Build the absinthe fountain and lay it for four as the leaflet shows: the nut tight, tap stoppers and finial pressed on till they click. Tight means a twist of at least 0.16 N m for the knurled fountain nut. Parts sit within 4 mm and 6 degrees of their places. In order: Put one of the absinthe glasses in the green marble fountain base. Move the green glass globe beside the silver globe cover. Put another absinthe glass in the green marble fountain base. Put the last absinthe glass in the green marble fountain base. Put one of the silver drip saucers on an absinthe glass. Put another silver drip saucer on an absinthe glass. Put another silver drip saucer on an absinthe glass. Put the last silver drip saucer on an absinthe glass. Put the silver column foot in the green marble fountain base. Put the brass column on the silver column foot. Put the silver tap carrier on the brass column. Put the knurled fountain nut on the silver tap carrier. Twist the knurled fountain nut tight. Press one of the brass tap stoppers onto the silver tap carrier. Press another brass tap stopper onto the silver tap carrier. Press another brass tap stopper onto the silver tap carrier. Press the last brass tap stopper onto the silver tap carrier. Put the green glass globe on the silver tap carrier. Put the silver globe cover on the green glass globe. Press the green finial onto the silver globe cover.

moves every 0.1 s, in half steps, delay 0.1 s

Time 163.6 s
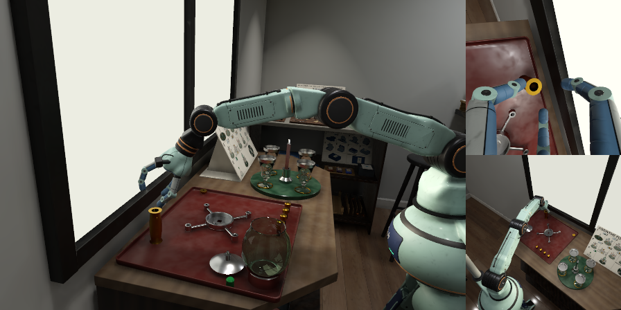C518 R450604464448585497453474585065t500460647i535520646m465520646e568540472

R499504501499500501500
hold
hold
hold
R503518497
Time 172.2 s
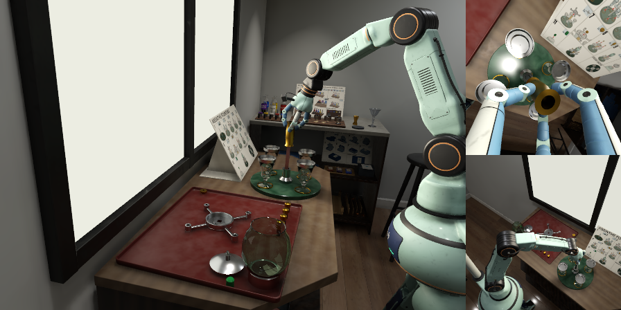C518 R561578584470593523520483596030t500477646i520511645m480511646e628484507

hold
hold
R501524499
R501550499
R500568500
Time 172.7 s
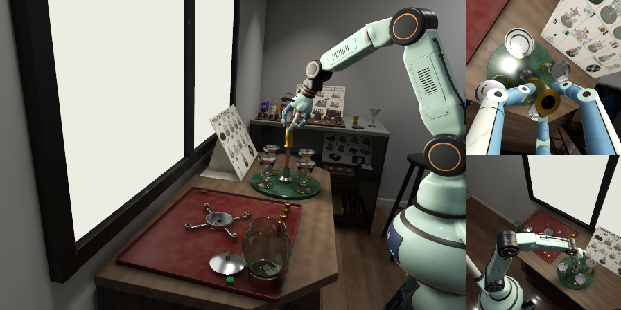C518 R561580583470593523520483596030t500477646i520511645m480511646e628484508

R500572500
R499570499
R500562497
R501548499t499514494i494495497m513486492
R500534500
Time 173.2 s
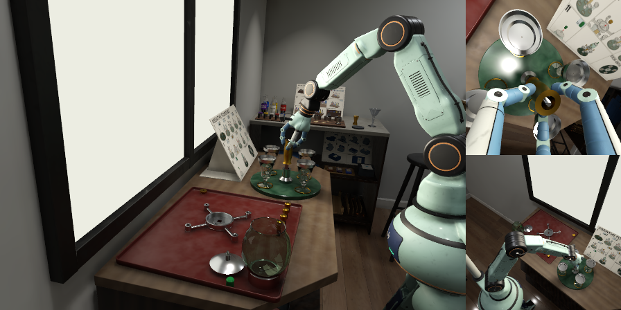C518 R560599583470593523521483596030t500477646i520511645m479511646e622489514

R500518500
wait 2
R500500500t499510496i496497498m511490494
Rt500503499i499499500m504496499
Rt500499500i501500500m499500500
Rt500497500i503501500m497501500
Rt500496500i504502500m496502500
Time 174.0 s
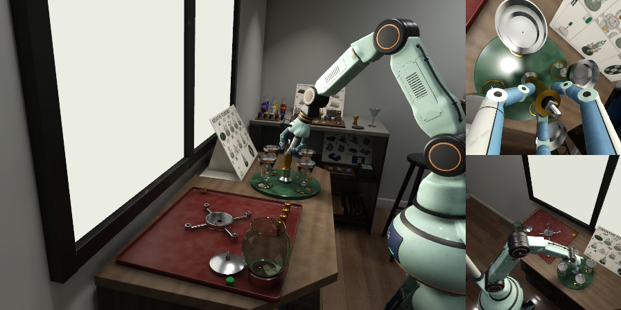C518 R560603583470593523521483596032t500476646i521511646m479512646e621491516

hold
Rt500497500i502502500m497502500
Rt500498500i502502500
Rt500498500
Rm499501500
Ri501501500
Ri501501501
Rt500499500
R500496500
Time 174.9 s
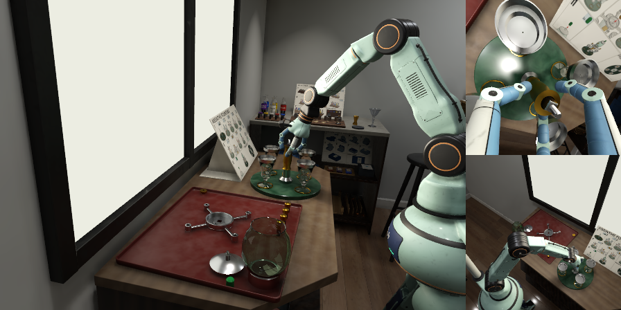C518 R560603584470593523521483596045t500470646i527515646m474515646e621491516

R500470500
R500442500
R500422497
R497414492
R485420467500494497500
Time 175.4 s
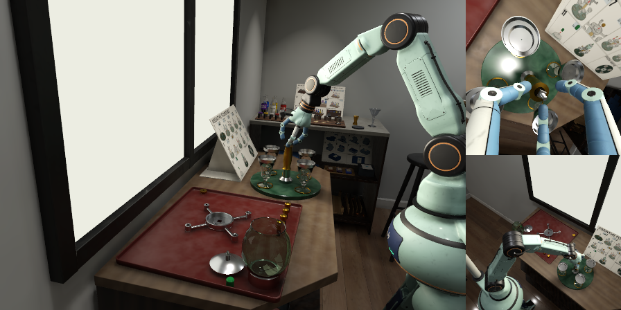C518 R560590583470592523521483596046t500469646i527515647m474515646e624487511

R470434439500488494500t500495500i504503500m495503500
R459458418501482493500
R450480407503480491500t500494500i505503500m495503500
R448498404500480492500t500494500i505503500m495503500
R445506404500478492500t500494500i505503500m495503500
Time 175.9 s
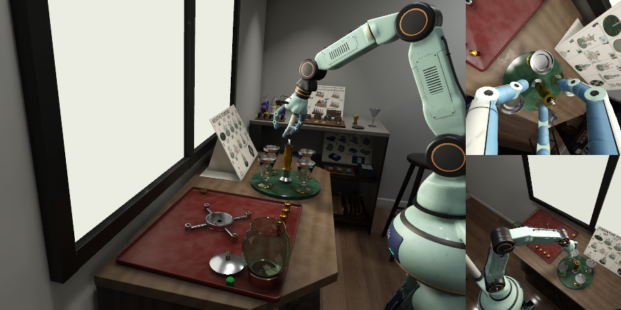C518 R551578563472594521506480598057t500463646i531518647m469518646e628482500

R445514407498476490500t500494500i506503500m494504500
R443522408498476490500t500495500i505503500m495503500
R442528413498474490500t500493500i507504500m493504500
R439532413498474490500
R441536417497476489500t500492500i507504500m493504500
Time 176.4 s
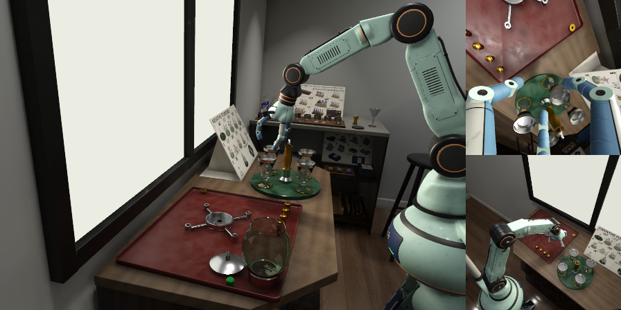C518 R536583538477596515482481597076t500454646i539523647m461523646e621483494

R438540420497474489500t500495500
R435544423497474489500t500492500i507504500m493504500
R435548426497476489500t500495500
R437552427495476490500t500492500i507504500m493504500
R437556430495476490500t500495500
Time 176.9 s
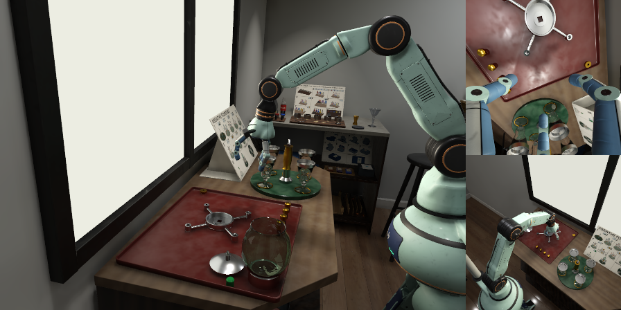C518 R519595517486599509458486590095t500444646i548528647m452528646e604492492

R437560435495478490500t500495500i505503500m495503500
R436566437495478490500
R437570444495478490500
R442574448496480493500
R451572456496484493500
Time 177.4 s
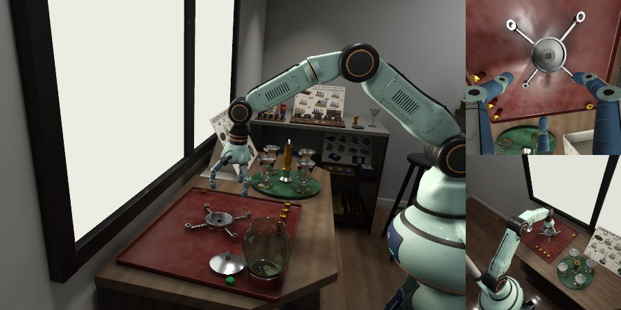C518 R502613499496600503439495579107t500439646i553531647m447531647e585510488

R462568464497486494500
R474560475497490497500
R481550485
R491530495
R499514499
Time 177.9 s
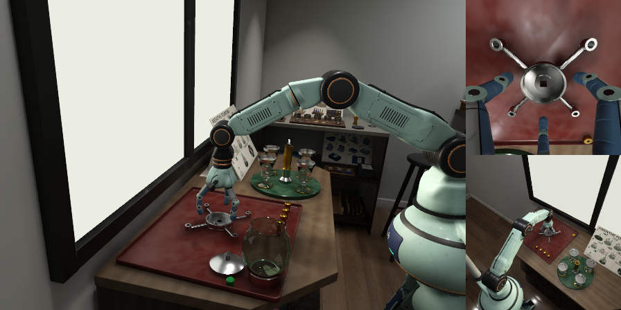C518 R494629492500600500432500574107t500438646i553531647m447531647e573528485

R500504500
hold
hold
hold
R500512500499500499500
R501524499t500505500i497498499m504497500
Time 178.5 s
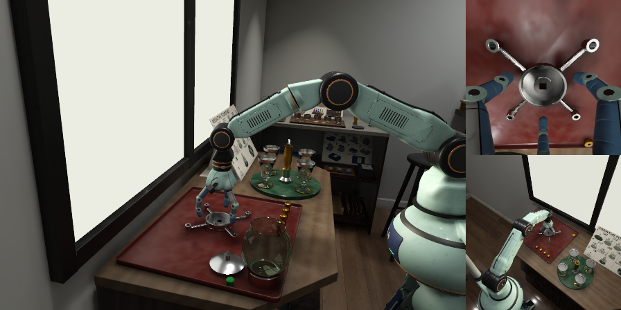C518 R494630492499600500433499574107t500438646i553531647m447531647e573529485

R501528499
R500524500t500505500i496498500m504498500
R500516500t500503500i496498500m504498500
Rt500512500i485491500m515492500
Rt500501500i494497500m506497500
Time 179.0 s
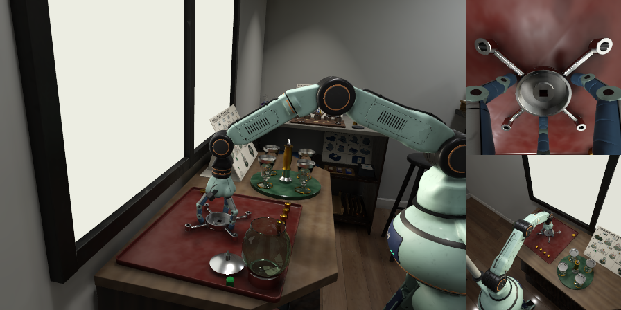C518 R494636491500600499433500574097t500444646i549529646m451528647e571533485

Rt500509500i485491499m516491499
Rt500518498i474485494m527484494
Rt500526495i465481489m536480489
Rm535481489
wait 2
R502468504
R506438508
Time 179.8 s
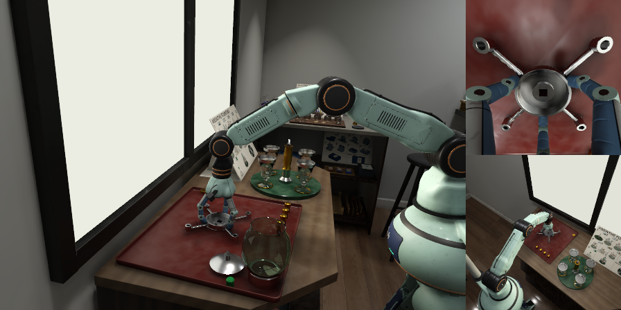C518 R494635491500600499433500574084t500450646i543524646m456525647e571533485

R515414522500498500500
R527408536
R533406547
R540410554500498500500
R544418561
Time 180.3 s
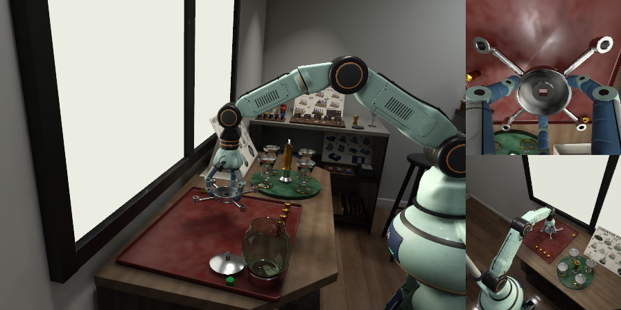C518 R500612500499600499432500573084t500450646i543524646m456525647e579518488

R547424564
R552430568
R552434571499498499500
R553438575
R556442578501498499500
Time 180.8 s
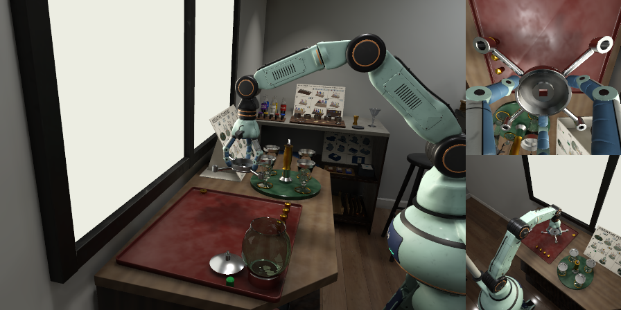C518 R514593518499600499430500572084t500450646i543524646m456525647e592503495

R558448579501498499500
R558452579
R559458580501498499500
R562462583
R561468584
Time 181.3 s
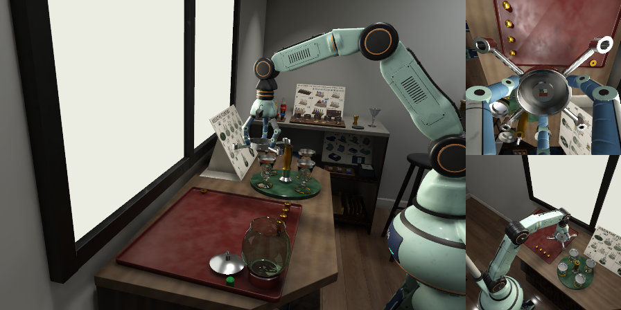C518 R530581541499600499429500571084t500450646i543524646m456525647e604495502

R561472584500498500500
R563480587
R563486587501498499500
R563494587
R561502584
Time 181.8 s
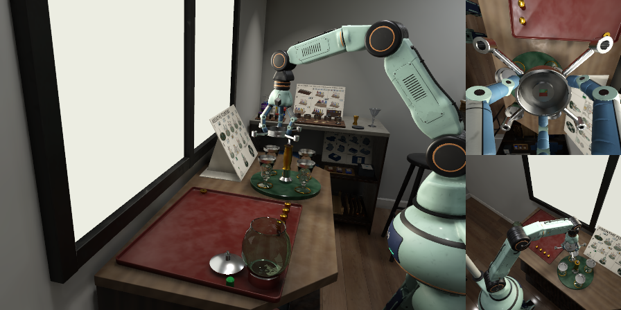C518 R547575564499600499428500569084t500450646i543524646m456525647e612493510

R556512578
R550520566500498500500
R537526548
R525528532
R512522517501500499500
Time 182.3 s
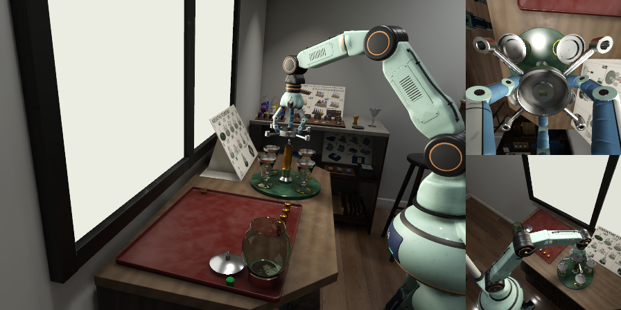C518 R560581582499600499427500569084t500450646i543524646m456525647e616495519

R503510506
hold
hold
hold
R500500500
R500506500
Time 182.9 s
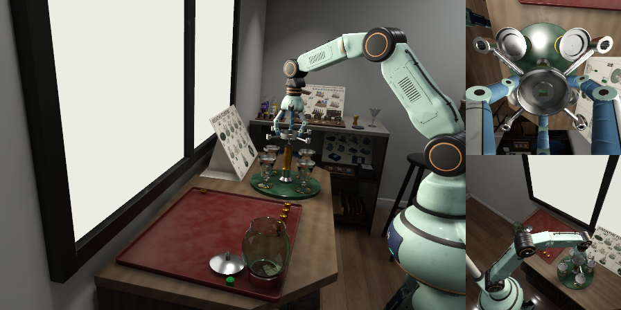C518 R560583583500600499427500569084t500450646i543524646m456525647e615497521

R501510501
R501508501
R500508500
R500508500
R500508500
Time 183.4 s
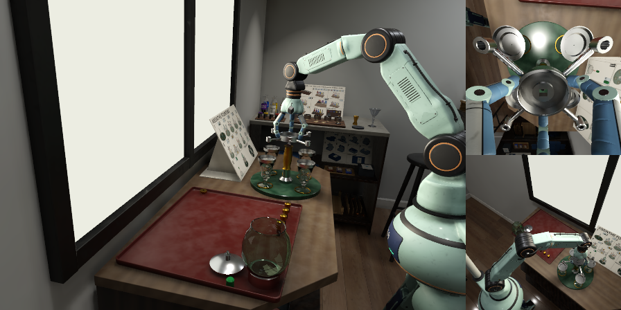C518 R560586584500600499427500569084t500450646i543524646m456525647e615497521

R501508499
R501508499
R500506500
R500508500
R500508500
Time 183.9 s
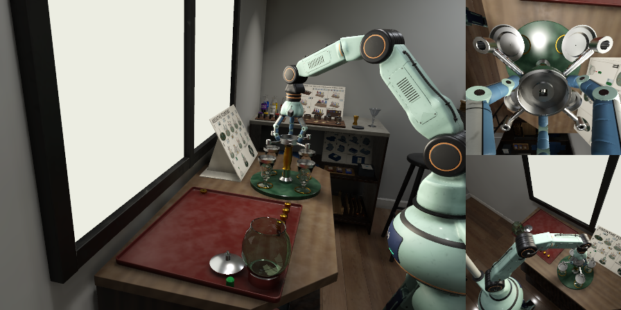C518 R560589584500600499427500569084t500450646i543524646m456525647e614498522

R500508500
R501508499
R501508499
R500508500
R500508500
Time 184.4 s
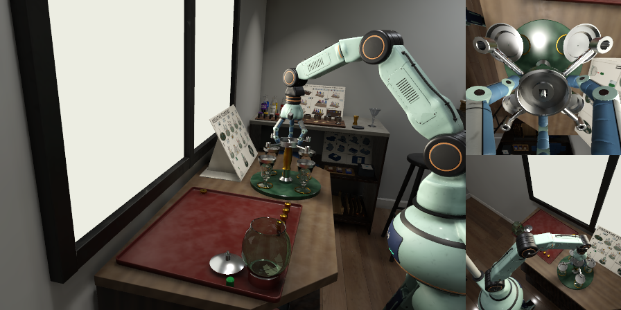C518 R561591584500600499427500569084t500450646i543524646m456525647e614498522

hold
R500500500
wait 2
R500502500t500514498i481489496m520489496
Rt500501500i498499500m502499500
Rt500498500i502501500m498501500
Rt500496500i503502500m497502500
Rt500496500i503502500m497502500
hold
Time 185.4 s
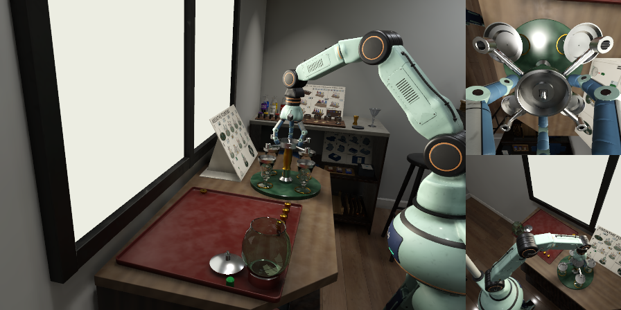C518 R561593584500600499427500569091t500446646i546526646m454526647e614499523

hold
Ri501501500
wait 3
R491474495500498500500
R481448488501494501500t500504500i497499500m503499500
R457444473504486504500t500508500i490495500m509495500
R432454458504476507500t500505500i496498500m504498500
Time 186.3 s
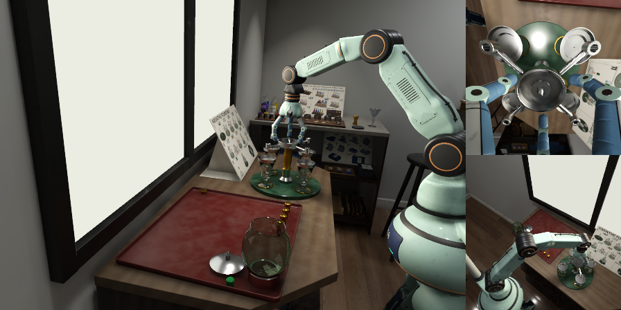C518 R559587583499600500426500567094t500445646i548527646m452527647e614498521

R418472450505470510500t500504500i496498500m504498500
R414486449505466510500t500508499i491495499m509495499
R412498450507466510500t500504500i496498500m504498500
R417508454507466510500t500505500i496497500m504498500
R419514457507466510500t500501500i498499500m502499500
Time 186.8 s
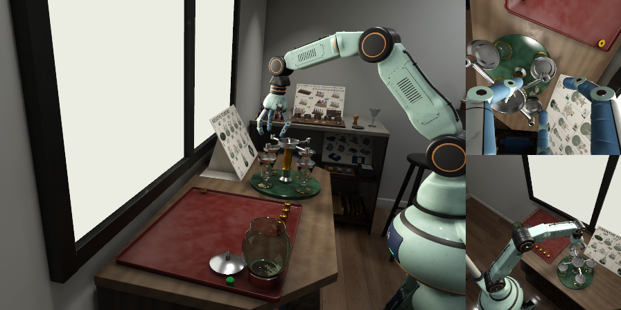C518 R540580571492600503412491547074t500454646i538522646m461522646e608497514

R421518461509466511500t500508499i490494498m511494498
R421524464509466511500t500504500i496498500m504498500
R424528467510466510500t500505501i497498501m504498501
R424532470510466510500t500503501i498499501m502498501
R427534475512466508500t500509500m504498500
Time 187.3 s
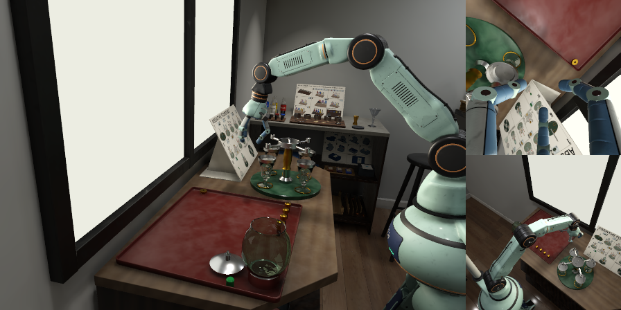C518 R515586559481598508403480512059t500461646i532519646m468519646e599503511

R426538480513466510500t500505500i496497500m504497500
R426542480513468510500t500505500i496497500m504497500
R426548482514468508500t500505500i496498500m504498500
R426552485516466509500t500505500i491495500m504498500
R426556488516468509500t500505500i496498500m504498500
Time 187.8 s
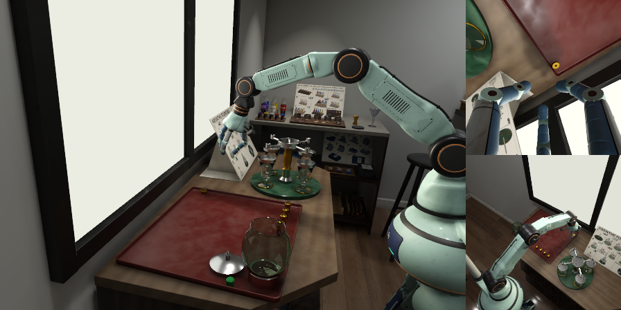C518 R495597553471595512406474479046t500469647i527515646m473515647e588514510

R429562491517468508500t500505500i492495500m509495500
R430570492516468507500t500505500i496497500m504497500
R433574495516470507500t500505500i496498500m504497500
R442576498516474507500t500505500i496498500m504498500
R452572499513478507500t500503499i496498498m504498498
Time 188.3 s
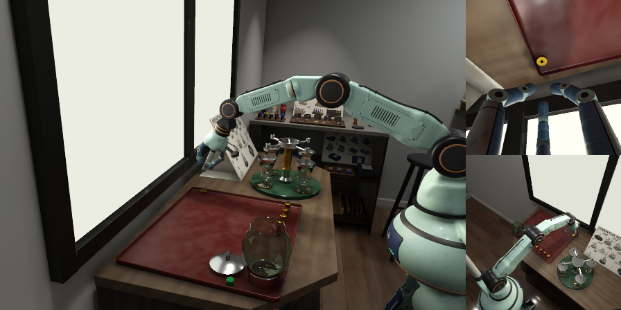C518 R477612551463592515417474451029t500477647i519511647m480511647e577534510

R469562501509486505500t500509496i487493494m513493494
R482550502506492503500t500501500i499500500m501500500
R492532500t500507497i491495496m509495496
R497516500t500513494i485491491m516491491
Rt500501500i498499500m502499500
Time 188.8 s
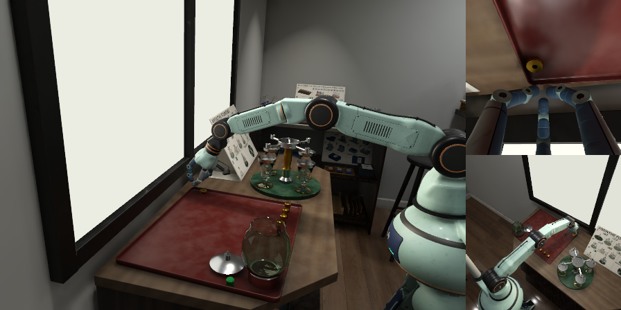C518 R467629550457589516426476437013t500484645i511507644m488507644e572550510

Rt500493504i509505505m491505505
hold
hold
R499514499
R497528500
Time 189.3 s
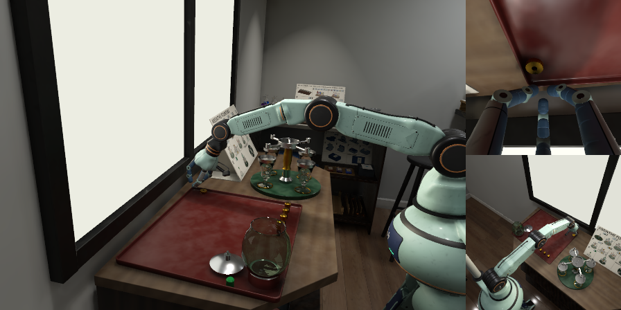C518 R467630550457589517426476437018t500482646i514508646m485508646e572550510

R500530500
R504522498
R510512495
R514504494501500501500
R520500491
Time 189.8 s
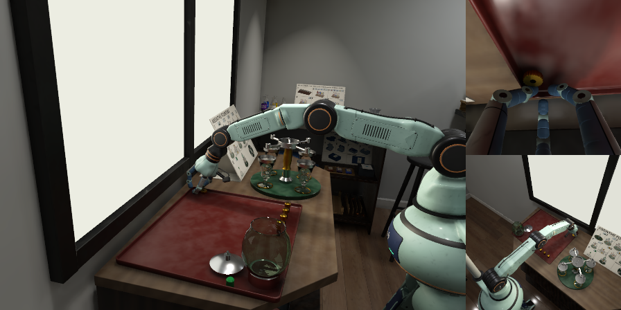C518 R468636550457589517426476437020t500482647i515509647m484509647e572552510

R525500488
R529498486
R535498486
R542500482
R550500479
